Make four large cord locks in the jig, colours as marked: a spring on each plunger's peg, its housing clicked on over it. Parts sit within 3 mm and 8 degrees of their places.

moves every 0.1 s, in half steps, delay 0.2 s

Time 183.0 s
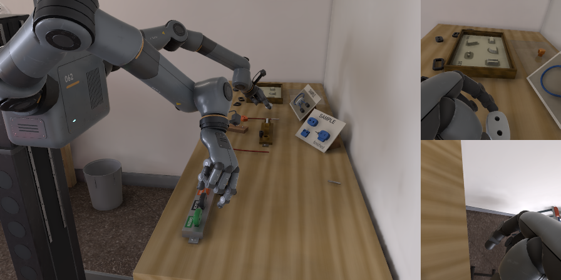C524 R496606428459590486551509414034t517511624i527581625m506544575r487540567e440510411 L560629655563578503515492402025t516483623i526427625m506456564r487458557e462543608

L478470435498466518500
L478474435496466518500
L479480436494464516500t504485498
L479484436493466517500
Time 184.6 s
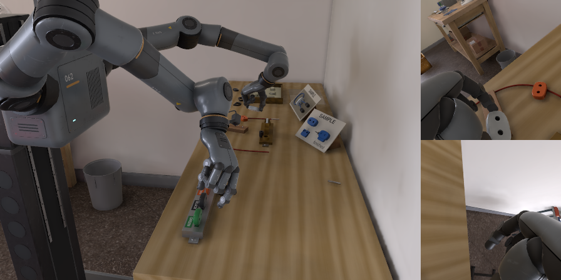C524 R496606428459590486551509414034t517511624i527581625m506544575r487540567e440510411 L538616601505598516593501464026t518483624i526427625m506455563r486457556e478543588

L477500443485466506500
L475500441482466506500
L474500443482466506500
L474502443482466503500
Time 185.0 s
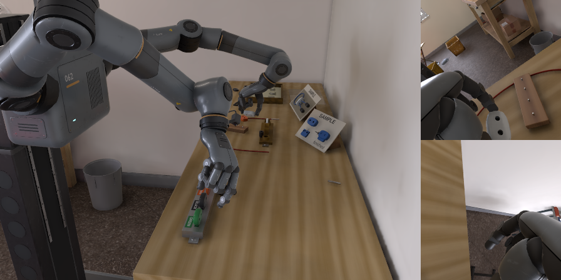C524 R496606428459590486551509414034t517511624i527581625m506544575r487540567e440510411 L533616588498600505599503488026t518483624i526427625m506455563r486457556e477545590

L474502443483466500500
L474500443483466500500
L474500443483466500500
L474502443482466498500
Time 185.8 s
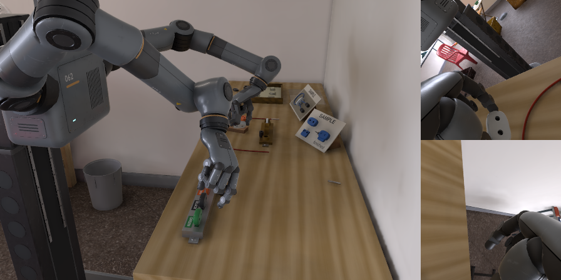C524 R496606428459590486551509414034t517511624i527581625m506544575r487540567e440510411 L521616562501598478593507537026t518483624i526427625m506455563r486457556e467545603

L473502441484466492500
L473502441483466490500
L471504442483466490500
L470504440485466489500
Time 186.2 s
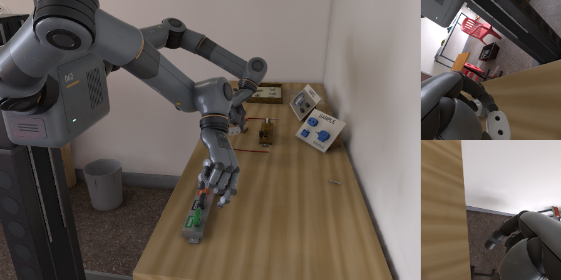C524 R496606428459590486551509414034t517511624i527581625m506544575r487540567e440510411 L516616548512594469581509558026t518483624i526427625m506455563r486457556e459544611

L471506439486466488500
L471506439486466488500
L471504439485466486500
L470506438487466485500
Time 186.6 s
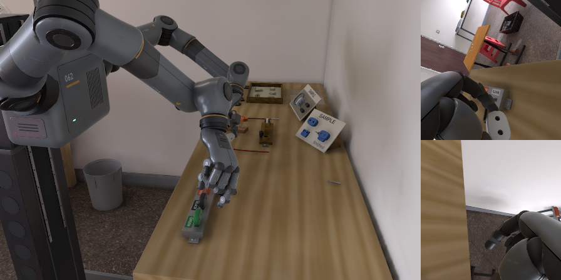C524 R496606428459590486551509414034t517511624i527581625m506544575r487540567e440510411 L511617535528589465564510576026t518483624i526427625m506455563r486457556e451542616

L470506438488466484500
L470506438490468483500
L470508438492468481500
L472508437493466483500
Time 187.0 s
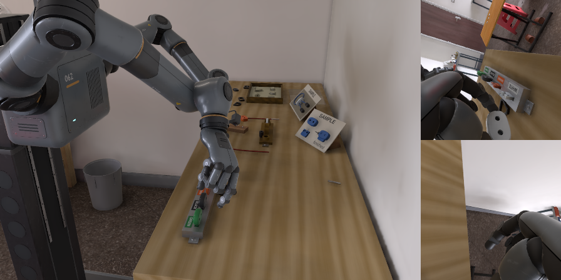C524 R496606428459590486551509414034t517511624i527581625m506544575r487540567e440510411 L505619522545583466544513589026t518483624i526427625m506455563r486457556e446543619

L470508438496466483500
Re499500498 L471508442496468483500e503588500
L476504449494472485500
L483502463496478488500
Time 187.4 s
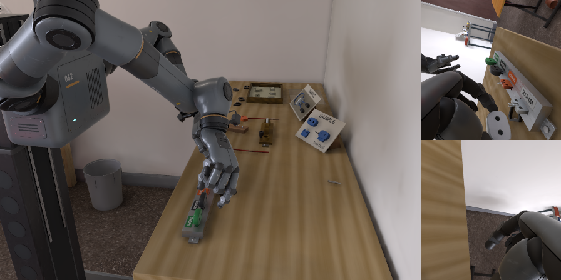C524 R496606428459590486551509414034t517511624i527581625m506544575r487540567e440510410 L499621509561575476522513597026t518483624i526427625m506455563r486457556e447555619

L489500474497486490500
hold
L498500497
hold
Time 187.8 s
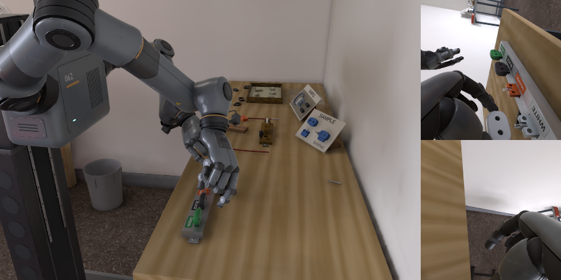C524 R496606428459590486551509414034t517511624i527581625m506544575r487540567e440510410 L496621502569570483509515598026t518483624i526427625m506455563r486457556e448567617

hold
L500502500500498500500
L503506500502496499500
L503508500502496499500
L501508502500496497500
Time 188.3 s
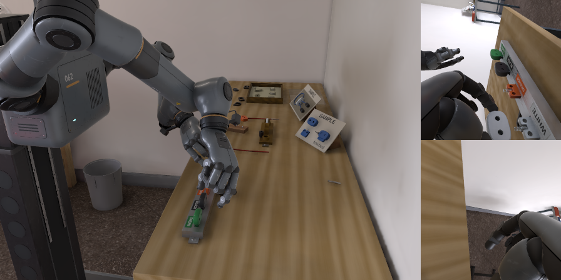C524 R496606428459590486551509414034t517511624i527581625m506544575r487540567e440510410 L496622502570570484508514599026t518483624i526427625m506455563r486457556e448568617

hold
L500502500
hold
hold
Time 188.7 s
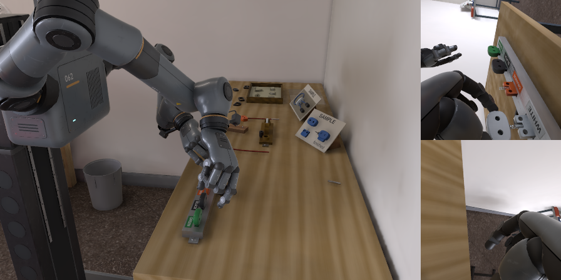C524 R496606428459590486551509414034t517511624i527581625m506544575r487540567e440510410 L497623502571569486506514599026t518483624i526427625m506455563r486457556e448569617

hold
L500502500
L500506500
L498508501501500502500
L498510501
L500510500
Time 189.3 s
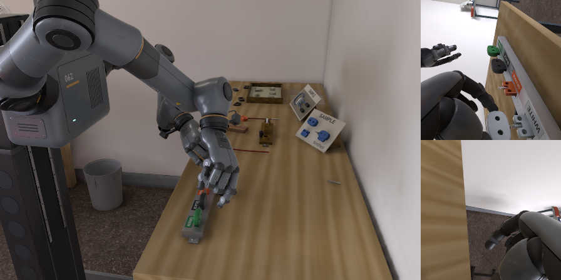C524 R496606428459590486551509414034t517511624i527581625m506544575r487540567e440510410 L497624502571569486507514599026t518483624i526427625m506455563r486457556e448570616

L500510500
L500510500
L500512500
L500510500
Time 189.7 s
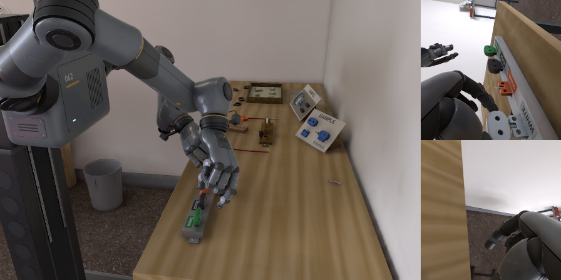C524 R496606428459590486551509414034t517511624i527581625m506544575r487540567e440510410 L497626502571569486506513599026t518483624i526427625m506455563r486457556e448571616

L500510500
L500510500
L500510500
L500510500
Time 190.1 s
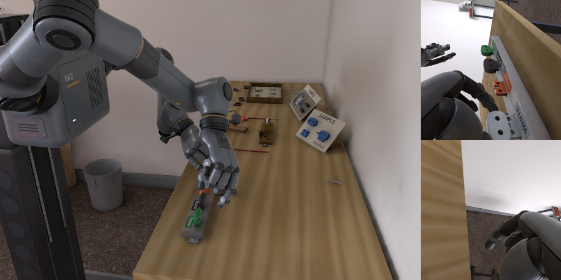C524 R496606428459590486551509414034t517511624i527581625m506544575r487540567e440510410 L497629502571569486506513599026t518483624i526427625m506455563r486457556e447573616

L499508498
hold
hold
hold
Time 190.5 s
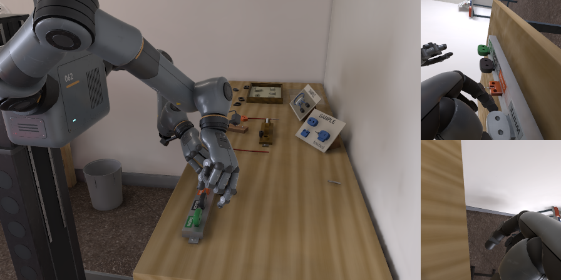C524 R496606428459590486551509414034t517511624i527581625m506544575r487540567e440510410 L497631502571569486506513599026t518483624i526427625m506455563r486457556e447575615

Lt501493499i499506499
Lt500501500i500501500
Li500499500
Lt500501500i500499500
Lt500501500i500498500
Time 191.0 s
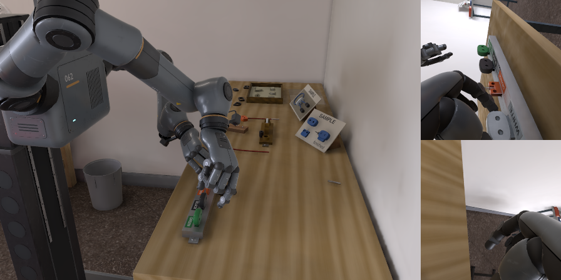C524 R496606428459590486551509414034t517511624i527581625m506544575r487540567e440510410 L497631502571569486506513599028t517485624i526426625m506455563r486457556e447575615

Lt500503500i500497500
hold
Lt500501500i500498500m500501503r500501503
L498496501t500502500i501496500m500501507r500501505
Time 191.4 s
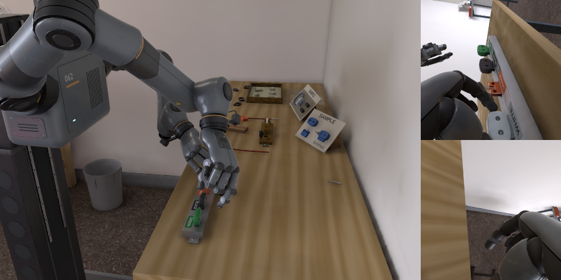C524 R496606428459590486551509414034t517511624i527581625m506544575r487540567e440510410 L497631502571569486506513599031t517487624i526423625m506455563r486457556e447575615

L494486502m500502508r500500506
L495474506m500500507r500501506
L499466516m500500505r500501505
L508464531498498501500i500499500r500501504
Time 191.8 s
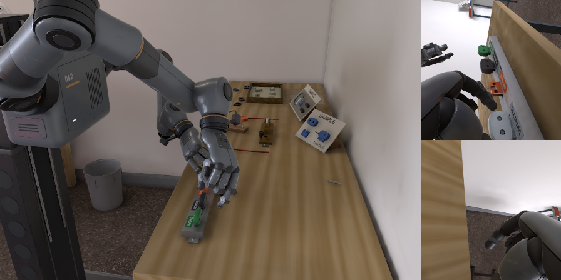C524 R496606428459590486551509414034t517511624i527581625m506544575r487540567e440510410 L496629502571569486506513599034t517489624i527420625m506457571r487458562e447572616

L520468549498496501500
L537474565500494503500t499503500i500497500
L550482580501494504500
L556486588500494503500t500502500m500500501
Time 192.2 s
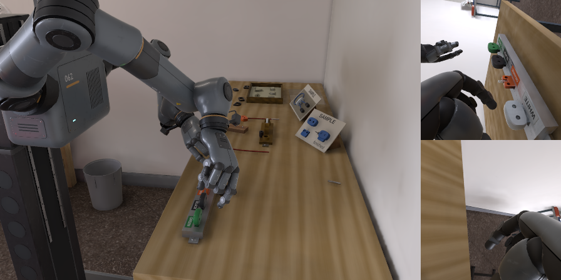C524 R496606428459590486551509414034t517511624i527581625m506544575r487540567e440510410 L499621511570570487504514599035t517489624i527418625m506457574r487459566e441560622

L557488590500492503500
L553492592501492504500
L555490594500492503500
L553492595500492503500
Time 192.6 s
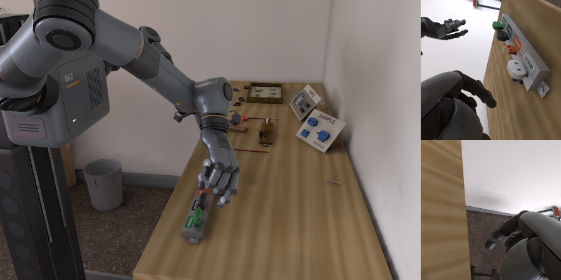C524 R496606428459590486551509414034t517511624i527581625m506544575r487540567e440510410 L511618530569572490499514599038t517491624i527416625m506457575r487459566e431552625

L550492597500492503500
L547494597500490503500
L546496595501490504500
L541496596501490504500e486506505
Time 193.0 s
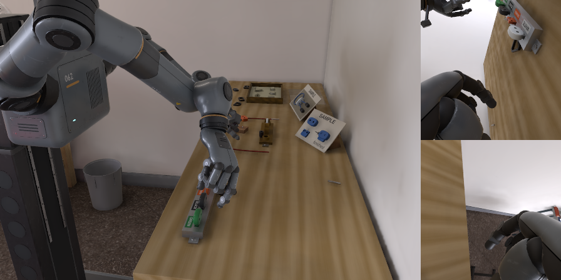C524 R496606428459590486551509414034t517511624i527581625m506544575r487540567e440510410 L522616551567574493493515599038t517491624i527416625m506457575r487459566e423554627

L540498597502490503500
L535500600501490504500
L532498600501490504500
L528500601501490504500
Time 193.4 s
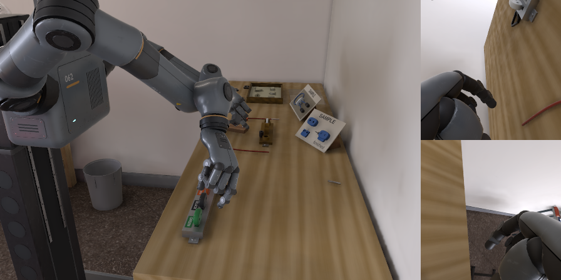C524 R496606428459590486551509414034t517511624i527581625m506544575r487540567e440510410 L531616572565576498486514598038t517491624i527416625m506457575r487459566e421555628

L523500601501490504500
L517502603499488506500
L511504605499488506500
L504508603500488507500
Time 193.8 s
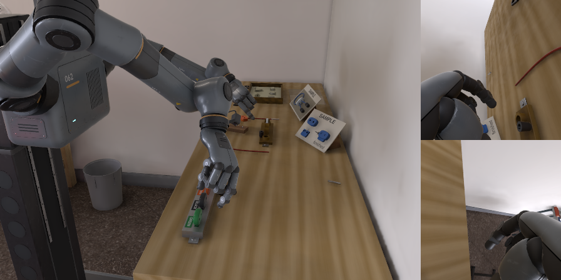C524 R496606428459590486551509414034t517511624i527581625m506544575r487540567e440510410 L536616595562578503478514597038t517491624i527416625m506457575r487459566e421556628

L499514602502488506500
L489522599502488506500
L481532594500488507500
L478538587499488506500
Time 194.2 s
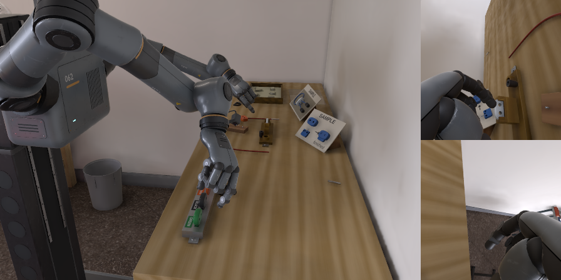C524 R496606428459590486551509414034t517511624i527581625m506544575r487540567e440510410 L537618618558581508469513594038t517491624i527416625m506457575r487459566e421557628

L477542575501490504500
L479536557501492504500
L483526539
L491516521501496502500
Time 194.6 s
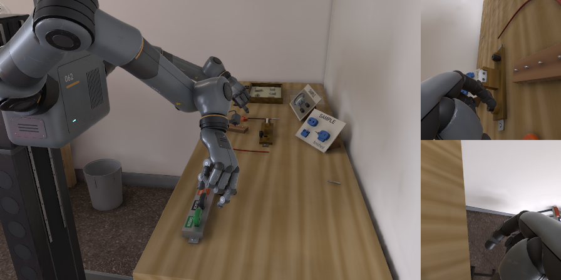C524 R496606428459590486551509414034t517511624i527581625m506544575r487540567e440510410 L532627636554584512461512591038t517491624i527416625m506457575r487459566e421562627

hold
L498502501
hold
hold
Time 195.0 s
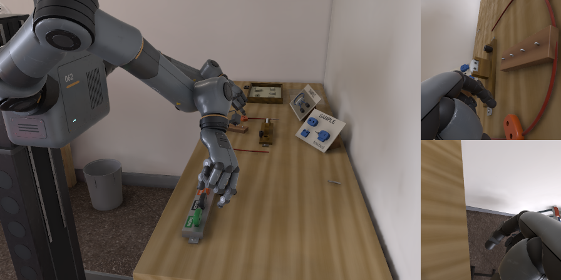C524 R496606428459590486551509414034t517511624i527581625m506544575r487540567e440510410 L530630640553584513459512590038t517491624i527416625m506457575r487459566e421564627

L503508500i500501500
L507516500t500496500i500505500m500500499r500500499
L512524499t500498500i500502500m500499500r500500501
L514528500t500498500i500503500r500501500
L511526502t500493500i499507500m500500498r500500499
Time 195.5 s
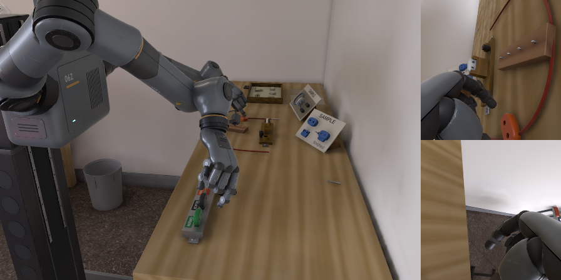C524 R496606428459590486551509414034t517511624i527581625m506544575r487540567e440510410 L531632641553584513459512590036t517490624i527419625m506457575r487459566e423567626

L506518501t500501500i500501500m500501500r500501500
L503512500t500496500i500504500m500500499r500500499
L503506500t500502500i501496500m500500501r500500501
hold
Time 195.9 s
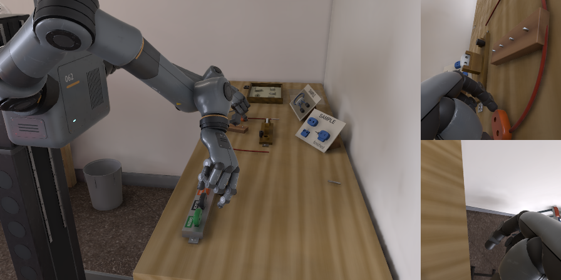C524 R496606428459590486551509414034t517511624i527581625m506544575r487540567e440510410 L533637641553584513459512590031t517487624i526423625m506457574r487460566e426570625

L502504499500502500500t500502500
Lt500502500
L500504500500500500500t501502500
hold
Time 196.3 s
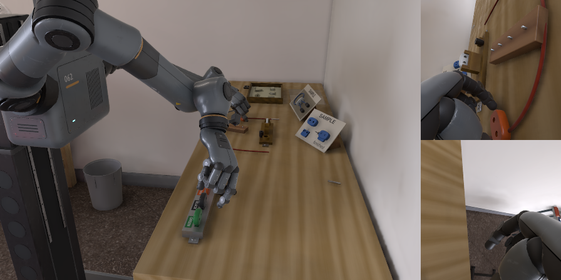C524 R496606428459590486551509414034t517511624i527581625m506544575r487540567e440510410 L534637641553584513460511591033t516487624i527420625m506456575r487460567e426571625

hold
Lt501498500i500503500
Lt501495500i500505500
hold
Li500505500
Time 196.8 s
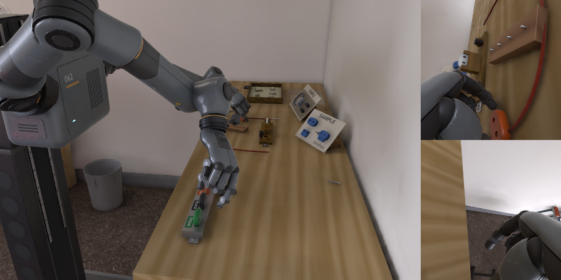C524 R496606428459590486551509414034t517511624i527581625m506544575r487540567e440510410 L534637641553584514459511591032t516487623i526421625m506456575r487460567e426571625

Lt501496500i499505500
Lt501496500i499505500
L500502500t501497500i500502500
Lt502492499i500506499m500500498r500500498
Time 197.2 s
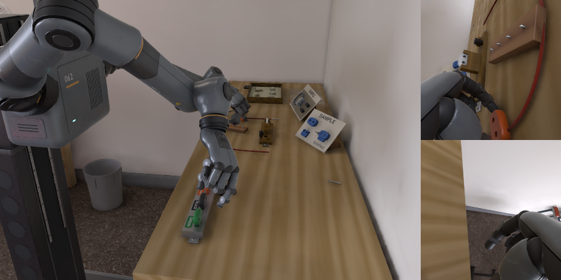C524 R496606428459590486551509414034t517511624i527581625m506544575r487540567e440510410 L533637641553584514459511591027t516485624i526426625m506456575r487460567e426571625

Lt502487498i499511497m500500497r500500497
Lt502487498i499512497m500500497
Lt502485498i499513497m500500497r500500497
Lm500500497r500500497
Lm500500497r500500497
Lt503486498m500500497r500500497
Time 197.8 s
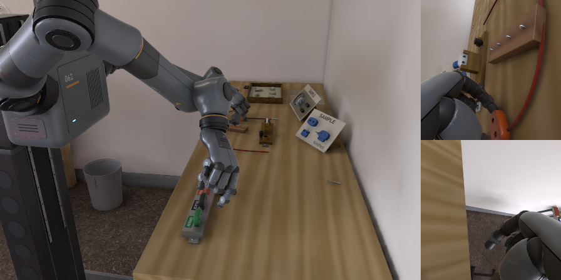C524 R496606428459590486551509414034t517511624i527581625m506544575r487540567e440510410 L533638641553584513459511591025t515483623i526428625m506456570r487460562e426571625

hold
Lm500500497r500499497
L500494500
L500488500m500500497r500499498
L501480502
L500476500
